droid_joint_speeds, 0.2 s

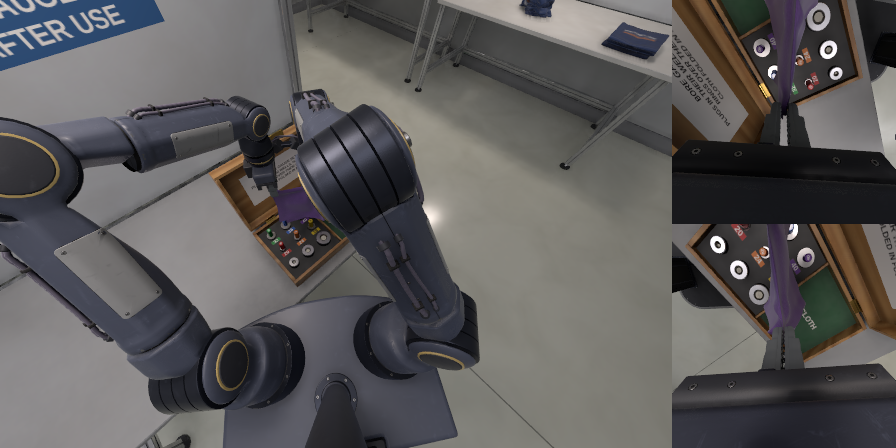R joints -61 52 -56 87 24 67 -88, 475 -30 262, 0 0 -100, 100 5 -1, 2. L joints -2 35 26 93 -35 69 -45, 469 95 260, -1 -1 -100, -100 -5 1, 7. Torso joints 583. Base. Head -9 60. Camera 39 -10 780, 49 -8 -87, -16 -99 0

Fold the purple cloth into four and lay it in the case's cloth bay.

[0.34, 0.00, 0.15, -0.18, -0.07, -0.06, -0.42, 1.00, -0.17, 0.18, -0.08, -0.20, -0.02, -0.01, 0.32, 0.95, 0.000, 0.000, 0.000, 0.00, 0.00, 0.00]
